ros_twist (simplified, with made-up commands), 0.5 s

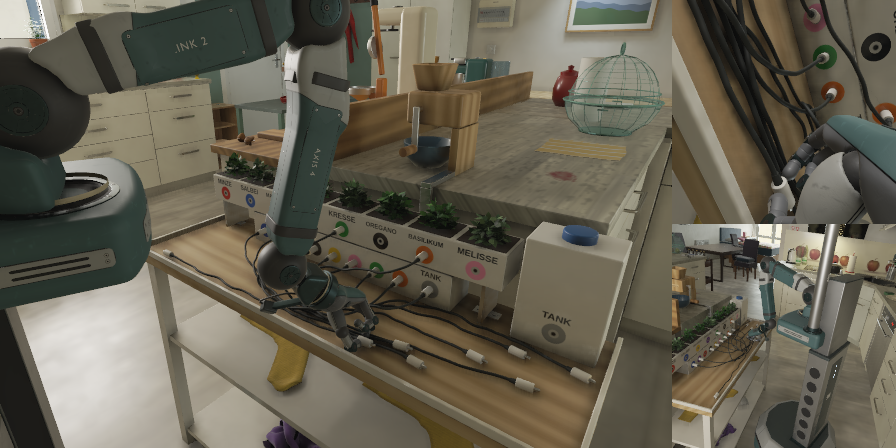R 469 -21 2, 25 -41 -88, 85 52 0, 8, tips 17 30 106, 18 63 106, 6 43 74. Base. Camera 143 -571 504, 40 83 -39, 90 -44 -1

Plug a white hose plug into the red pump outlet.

twist: {linear: {x: 0.000, y: 0.000, z: 0.000}, angular: {x: 0.00, y: 0.00, z: 0.00}}
gripper: {position: 0.000}
thumb: {thumb_x: 0.000, thumb_y: 0.012, thumb_z: 0.001}
index: {index_x: 0.000, index_y: -0.012, index_z: 0.001}
middle: {middle_x: 0.000, middle_y: 0.000, middle_z: 0.000}
cmd_vel: {linear: {x: 0.000, y: 0.000}, angular: {z: 0.000}}
